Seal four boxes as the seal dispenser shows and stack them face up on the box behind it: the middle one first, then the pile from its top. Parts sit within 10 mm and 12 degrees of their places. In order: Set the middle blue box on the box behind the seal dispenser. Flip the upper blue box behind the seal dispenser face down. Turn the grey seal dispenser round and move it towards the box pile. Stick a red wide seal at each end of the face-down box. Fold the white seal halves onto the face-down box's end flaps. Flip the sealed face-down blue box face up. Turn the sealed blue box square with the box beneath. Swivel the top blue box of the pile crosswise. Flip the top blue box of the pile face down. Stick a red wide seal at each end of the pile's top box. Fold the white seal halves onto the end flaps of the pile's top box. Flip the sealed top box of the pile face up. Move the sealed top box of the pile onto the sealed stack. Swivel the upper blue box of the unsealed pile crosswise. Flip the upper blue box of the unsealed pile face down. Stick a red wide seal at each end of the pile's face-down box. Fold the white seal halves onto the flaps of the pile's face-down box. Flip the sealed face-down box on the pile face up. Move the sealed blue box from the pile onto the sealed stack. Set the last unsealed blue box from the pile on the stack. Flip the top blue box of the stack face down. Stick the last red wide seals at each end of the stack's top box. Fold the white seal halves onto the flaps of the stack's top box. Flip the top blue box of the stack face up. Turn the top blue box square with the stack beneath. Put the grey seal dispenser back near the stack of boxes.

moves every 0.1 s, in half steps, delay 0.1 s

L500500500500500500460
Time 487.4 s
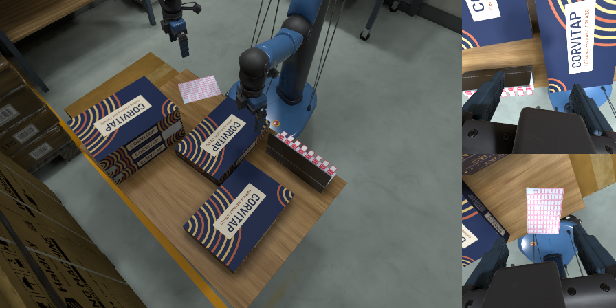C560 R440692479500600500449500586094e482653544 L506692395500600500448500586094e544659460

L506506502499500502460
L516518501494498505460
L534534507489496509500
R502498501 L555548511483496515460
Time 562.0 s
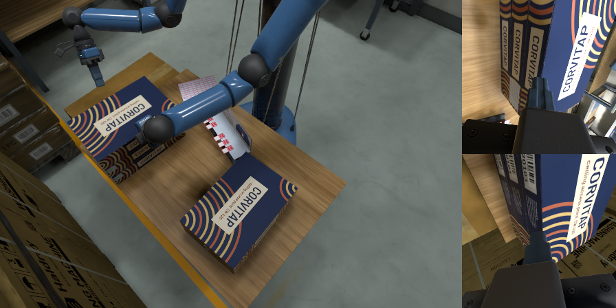C560 R367706442517583446568451446000e434669496 L416706388455577545450436559000e507655409

R509540487511504512500 L493542507499498502500
R513548485 L488548511
R515550486 L484548516
R513540485 L482538519
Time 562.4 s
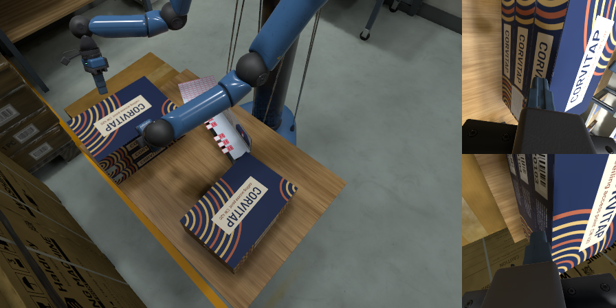C560 R369715438510587452570460442000e438670495 L414716390454577544450436558000e504652409

R513522485 L483520517
R515504486 L486504513
R511494491 L494496508
R511490488498496499500 L495492511500498500500
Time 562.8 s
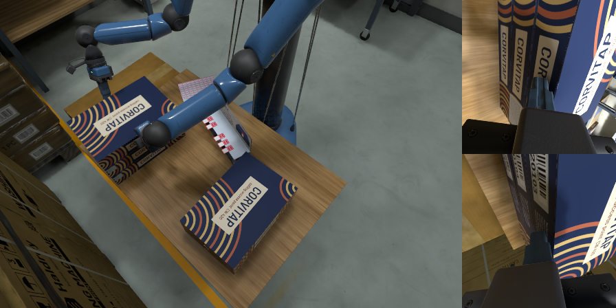C560 R371720436509587452570460441000e440671495 L411720393454577544449437559000e502651409

R506484485498490499500 L500486514500494500500
R502482480500484500500 L509482518500486500500
R504488473500474500500 L521488526498474499500
R504494466500466500500 L529492535497466498500
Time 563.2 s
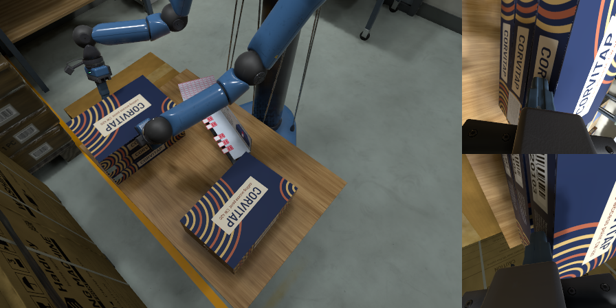C560 R370717433513588455577463448000e435669492 L415719395452580536441440554000e510659416

R506496463500464500500 L533492537498464499500
R511496464500464500500 L528492536498464499500
R513498463500464500500 L527494538498464499500
R516498463500462500500 L526492540498464499500
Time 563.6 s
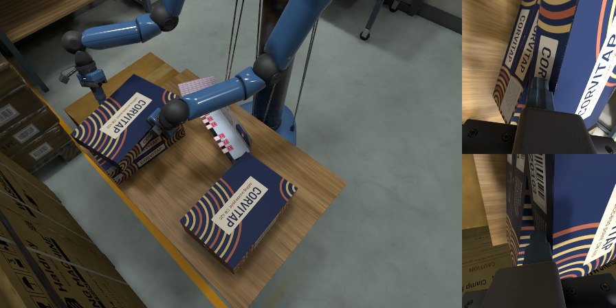C560 R370717427520590460588465467000e428664486 L422719400448583522427444539000e525670428

R521496463498462499500 L524490539498464499500
R523494463498464499500 L522490539500464500500
R526494462500464500500 L520490541500464500500
R531496463500462500500 L519490540500464500500
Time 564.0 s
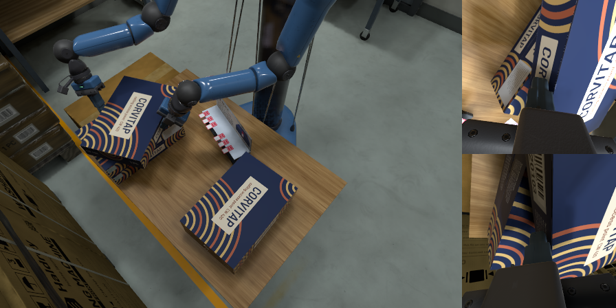C560 R372717418528591469595468494000e423660479 L430719409448585504416448516000e535674436

R534496465498462499500 L517488539499464502500
R537496464498462499500 L514488539499464502500
R538496466501462498500 L513488538501464503500
R542496468501464498500 L509488536501464503500
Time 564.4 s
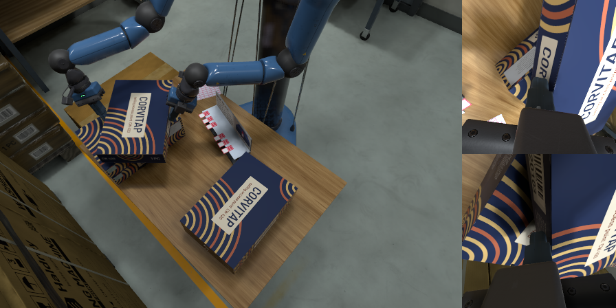C560 R376717412533591476594470517000e421655472 L435718417451587491413451495000e542675441

R540498470499466497500 L507492532501466503500
R538504477499472497500 L502496526501472503500
R528510488501482496500 L497502515499484504500
R517514497501492496500 L494504505499494504500
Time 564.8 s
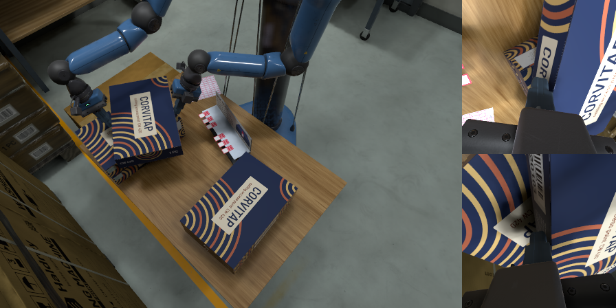C560 R382718405536592483589472537000e421652466 L439719423456588481416452476000e544676443

R509510501 L494502501
R502504501 L502502501
R492500497 L511500505
R486496495 L519496508
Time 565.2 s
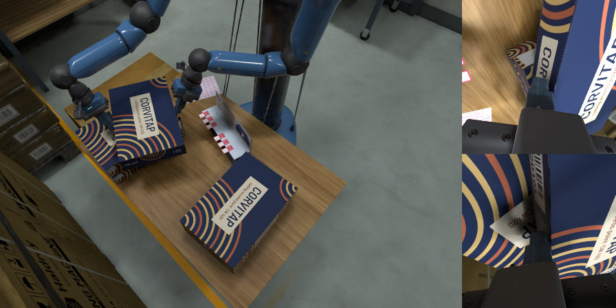C560 R382720404538591484587471539000e419649465 L440720424454587480417451475000e546676443

R482490495 L520492506
R486488495 L517490504
R494494498
R497498501
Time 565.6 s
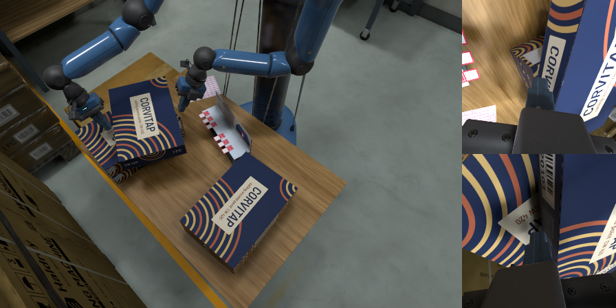C560 R379718403538591485587470539000e416646463 L443718425454587481417450475000e549676443

hold
hold
hold
R493492507498506499500 L505488493506494499500
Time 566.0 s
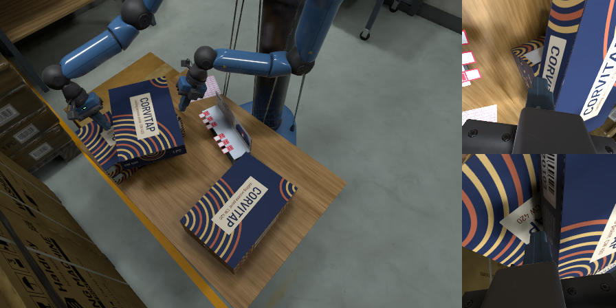C560 R379718404538591485587470539000e415645463 L443718425454587481417450475000e549676443

R481486516496516495500 L506476485513486499500
R471476531493528493500 L508460471526476498500
R465468547491540492500 L508450457534468497500
R472466558492546487500 L499452446539462496500
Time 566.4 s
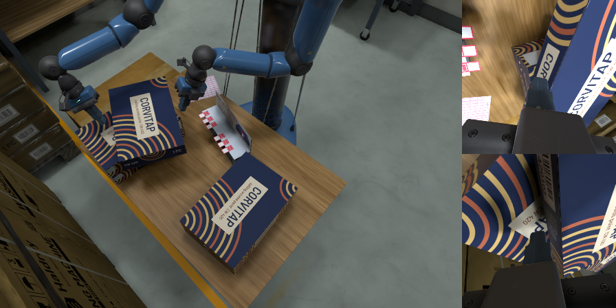C560 R373713410538588472592467522000e416651471 L444710419458590489423458453000e545676442

R480464564489548485500 L487464438542460495500
R496466570489548485500 L474478431545462495500
R511470573490548483500 L466486426544462496500
R523476576491548482500 L462492421544460496500
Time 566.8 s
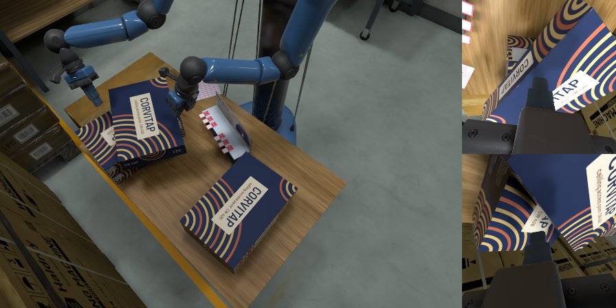C560 R371706425533581452590458491000e424663487 L439705404462592508440482422000e531672432

R533482579490548479500 L462496421544460496500
R542488577490548479500 L465496420543462498500
R546496578489546480500 L470496421544462499500
R550504576490546479500 L474498421544460499500
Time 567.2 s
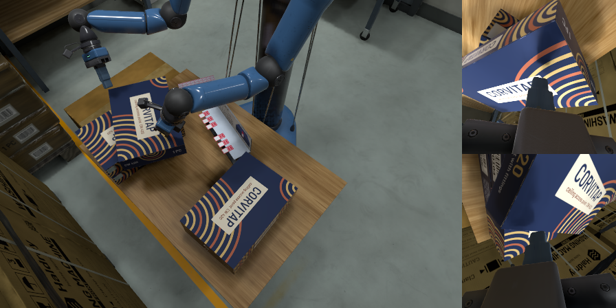C560 R379703442524573436575444464000e442672500 L431704386459587528467514407000e519665417

R554512573490548479500 L478502422542460500500
R557518569492546480500 L484510428540462498500
R555520562494542481500 L491514436537464499500
R541516546496530485500 L496514453527472499500
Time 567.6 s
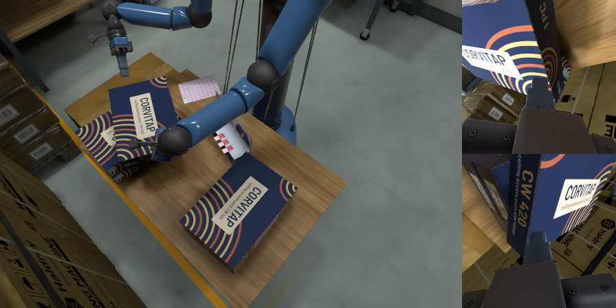C560 R391706458510566425549431446000e465676507 L427706370450576540494544410000e514655403

R527510528497518491500 L498510472516482499500
R513506514499510494500 L496506488507492500500
L498502496
hold
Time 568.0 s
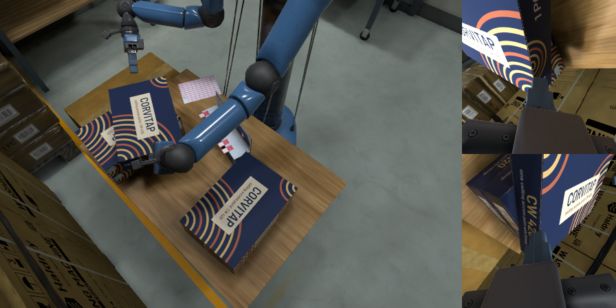C560 R395708461506564423540428443000e471676507 L427708366446573542501551414000e513652399

L500498500498500499500
hold
L502500501
R502502501 L501502503
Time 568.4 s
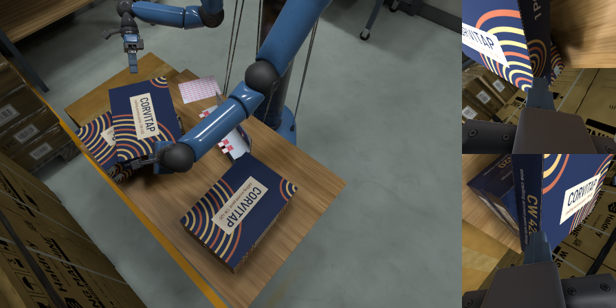C560 R395708461506564424541429443000e471676507 L427707366447574542502550414000e513652399

R503512499497500501500 L498514506
R505526493 L496530509
R505544486 L494544515
R506554480 L494552520
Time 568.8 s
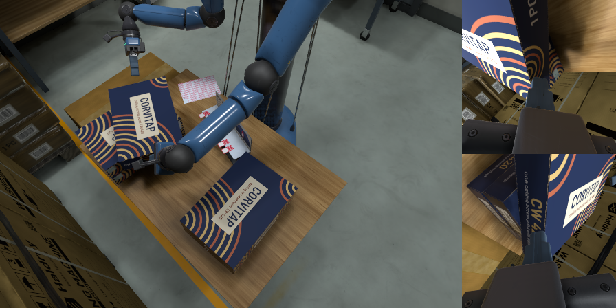C560 R395714460506563423541428444000e472676507 L426713369447574542502550414000e512652400

R508544478 L491544523
R508526478 L491526523500500500500
R508512481 L494510520
R507500486 L497500515
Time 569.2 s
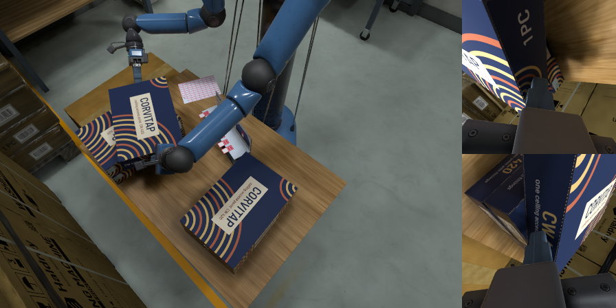C560 R397720455506564423541428444000e473676507 L425720373447574541502550413000e511652401

R505490489 L497492515
R505482489 L497484515
R506476492 L495478514
R507478493 L497478515
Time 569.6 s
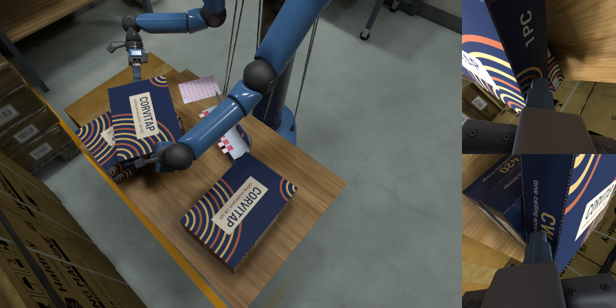C560 R397717455505564424541429443000e474676508 L424717373447574540503549413000e512654403

R506484492 L497484515
hold
hold
hold
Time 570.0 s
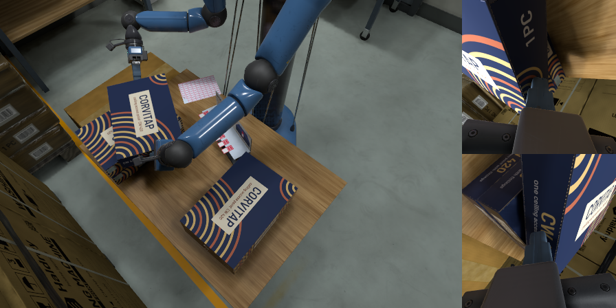C560 R397716455505564424541429443000e474676508 L425716373447575540503549413000e512655403

R502490487492496504500 L499492509506502509500
R501482481485492511500 L501484506506504516500
R500474476479488517500 L506476502505504525500
R499468470474486521500 L508470498505504532500
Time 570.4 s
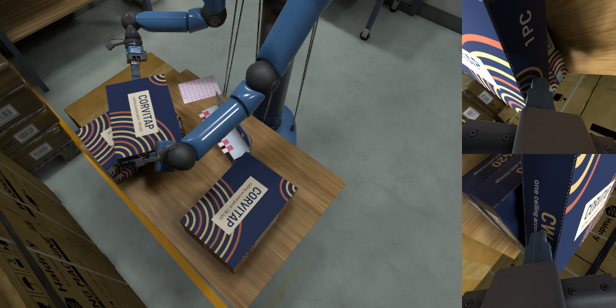C560 R396714453504559419549428450000e473676508 L425713371440568542497550414000e515656403

R499464470471486524500 L509466497504506537500
R500464471473486525500 L509466497504508537500
R502466472473484525500 L511466498502508536500
R504466473473482525500 L513468499499508536500
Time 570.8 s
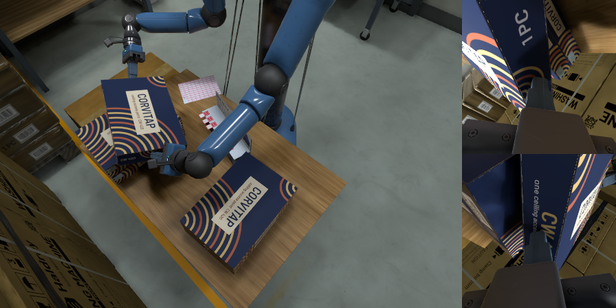C560 R395707448504543410566431470000e473676507 L428707368426550544481548414000e521659402

R504468473473482525500 L514468500499508536500
R504470473475484526500 L517468500498510535500
R504472473475484526500 L520468502495510535500
R505474475476482527500 L522470503493510534500
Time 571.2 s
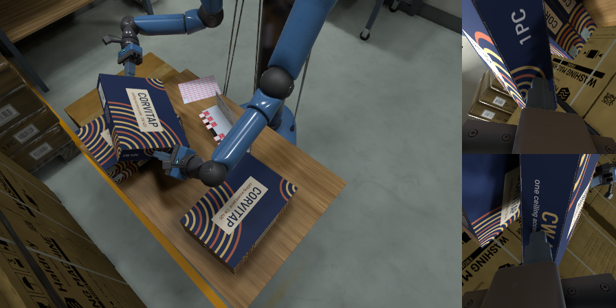C560 R395701443509526404583444493000e470676507 L433700366417529547464536414000e525660401

R505474475477482526500 L523470506492512533500
R505476475477482526500 L523472506490512532500
R504478476476482527500 L524472507490512532500
R505478475476482527500 L526474508487512533500
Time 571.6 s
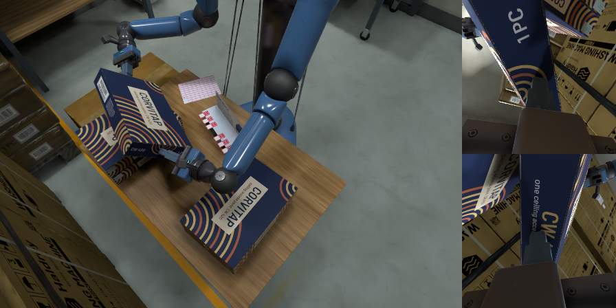C560 R395697439516514402591459509000e464676507 L438695365416516551452521415000e528660399

R504478473476482527500 L526474508484514530500
R504480473476484527500 L526476511484514530500
R504480473476484527500 L526478511482514529500
R505480475478484529500 L526480511479514527500
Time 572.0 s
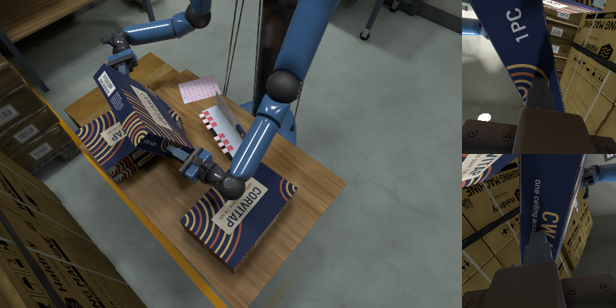C560 R395694434526503404595481525000e457676505 L445691366418504558442499418000e529659397

R507482473478484529500 L526482511477514526500
R507484473476484527500 L526486511477514526500
R507484473476484527500 L524488511476514525500
R508486474476484527500 L522490510474514523500
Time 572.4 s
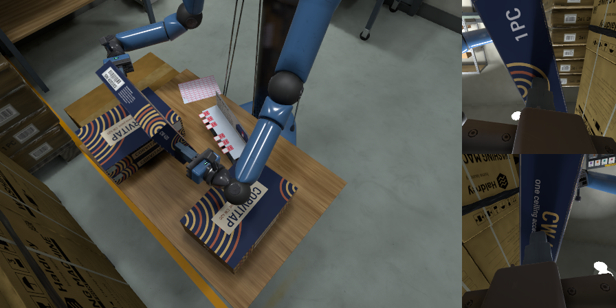C560 R395691430537494407593506537000e448674502 L451689366424501565437474427000e530657394

R510486475476484527500 L520492509471514521500
R510488475476484527500 L519494508470514518500
R510490475476484527500 L517496507470514518500
R511492476476486527500 L517498504469512520500
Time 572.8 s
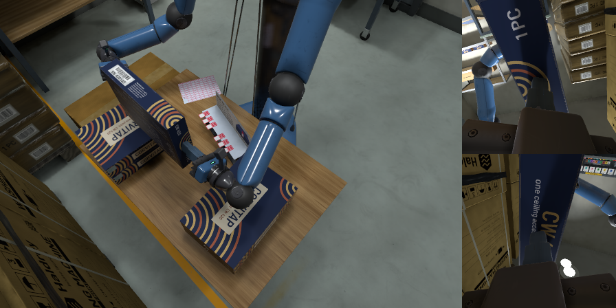C560 R396690425550488414584531544000e439671498 L456688366430505571436450441000e530655392

R513494477478486529500 L513502502469512517500
R512494479478486529500 L512504501467514516500
R512496479477488530500 L508506498467512516500
R511500481478488531500 L505508496467512516500
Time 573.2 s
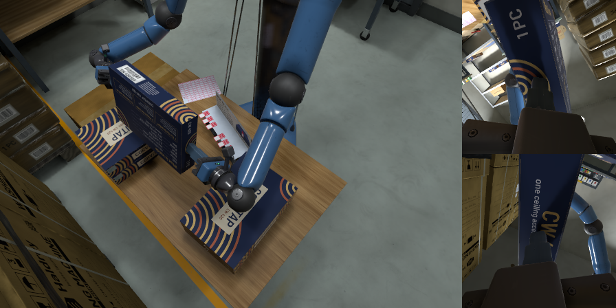C560 R397690421560486421570556544000e431667493 L460689365435515575440430461000e530654389

R510502482481488531500 L501508496465512515500
R510506485483488532500 L497510493467512513500
R509510487483488532500 L495514494467512513500
R506510487485490533500 L491514496467512513500
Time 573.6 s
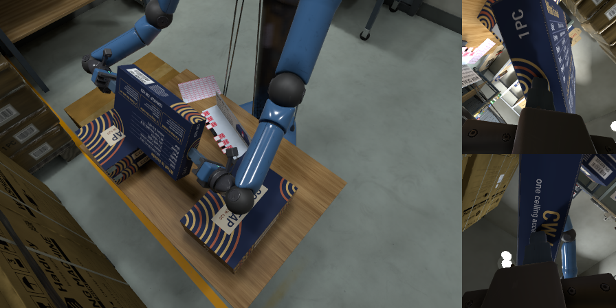C560 R398692419570492429551576541000e424663489 L460693362439527574445418485000e529651387

R502512489486492534500 L485516497467512513500
R499516494488490535500 L480518501467510513500
R496518499489490536500 L475518505468508512500
R492518504491492538500 L473518508469508513500
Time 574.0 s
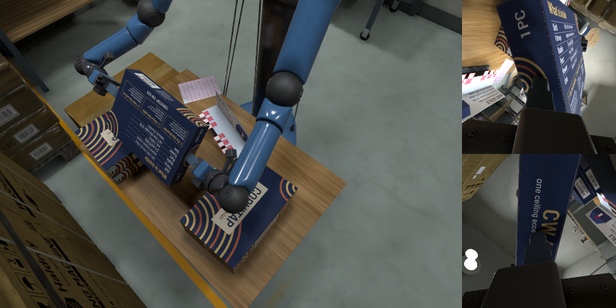C560 R396696419575505434526590536000e419659486 L458697360441541570452413511000e527651388

R487520508494494537500 L469520513469508513500
R483520510496494538500 L467520513470506511500
R481520514496496538500 L463520518472504512500
R477522516497496537500 L462522523472504512500
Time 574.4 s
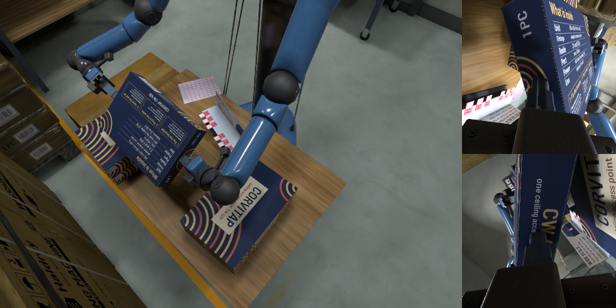C560 R390702422572527436495594533000e418659487 L451703362440552561461415535000e526655393

R475524519498496538500 L463522526472502512500
R472522520498498538500 L461522529472500512500
R472524522498498538500 L458524532472500512500
R472524522498498538500 L458524532472500512500
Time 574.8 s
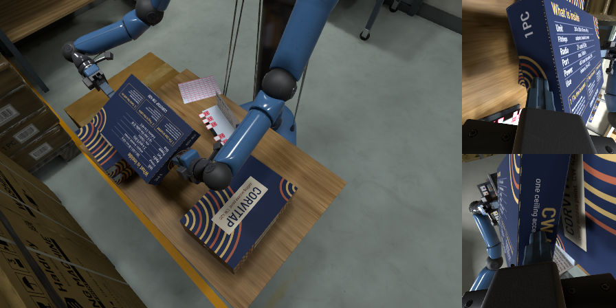C560 R383708428562546437468589533000e419660490 L443709366436560549467422553000e526660402

R471526521498500538500 L459526535475498512500
R471528521501502537500 L458526537475498512500
R471528521501502537500 L457524538475498512500
R474528521499502536500 L459524538475496512500
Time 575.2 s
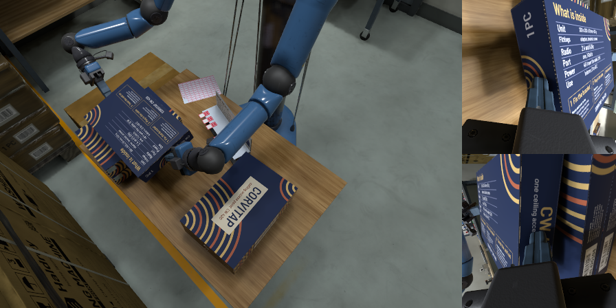C560 R374715434546563437444575535000e423663493 L435715372431564534471432567000e527666411

R480526515498502528500 L466524535480496511500
R490526508498502518500 L475522529487498508500
R497520501498500511500 L485516519
R505512496 L490510510
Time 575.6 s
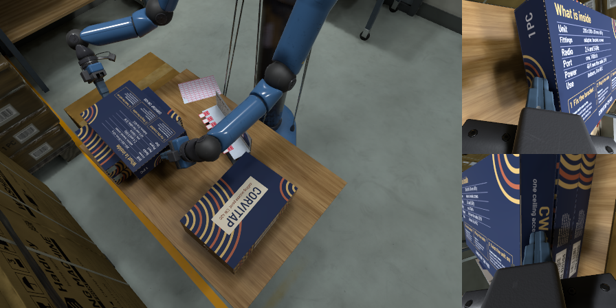C560 R370720437536568436435567536000e425665495 L432720376428564527471438573000e529668417

R504506498 L498506503502502504500
R499500504 L504500498
R492486509 L508486491
R489472512 L512472489
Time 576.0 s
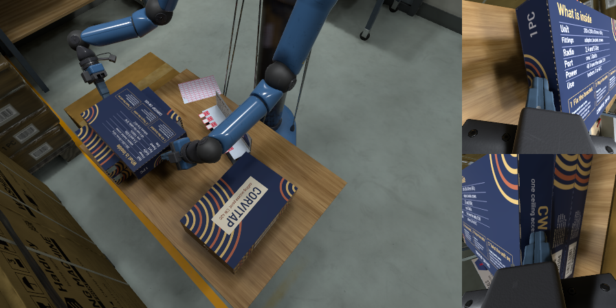C560 R370719438536568436435568535000e424664495 L433720375427563528473437572000e529668416

R490466510 L511466491
R495468507 L508470496
R498480503 L504482498
L501494498
